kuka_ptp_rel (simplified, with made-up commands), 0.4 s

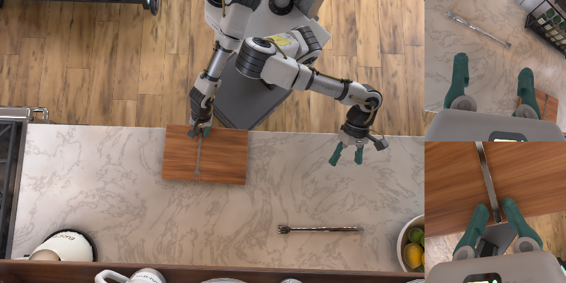R joints -66 41 -36 102 -126 -27 -44, 457 134 38, 31 27 -91, 66 -75 0, 21. L joints -18 52 -117 136 -81 -78 -76, 231 521 245, 61 51 -61, 76 -60 26, 72. Torso joints 687. Camera 601 336 1243, -12 -12 -99, -73 68 1

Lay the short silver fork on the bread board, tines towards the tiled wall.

R: PTP_REL {A1 -1.48, A2 -2.08, A3 -2.31, A4 0.80, A5 -1.95, A6 -1.66, A7 1.56}
R: GRIP(25.8)
L: PTP_REL {A1 3.94, A2 -1.54, A3 4.44, A4 -3.47, A5 0.14, A6 1.14, A7 -1.03}
L: GRIP(32.0)
